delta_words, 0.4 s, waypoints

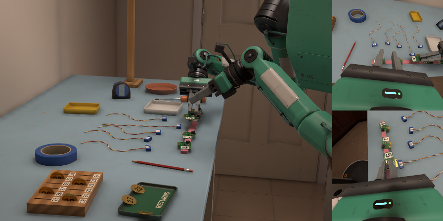R 102 458 1633, -12 65 -75, -99 -1 16, 10. L 93 366 1436, -78 57 25, 31 0 95, 24. Camera 1338, 1 27 96, 100 -3 0

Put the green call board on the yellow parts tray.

R left 61 up 51 away 26 cw 3 close 10 L right 0
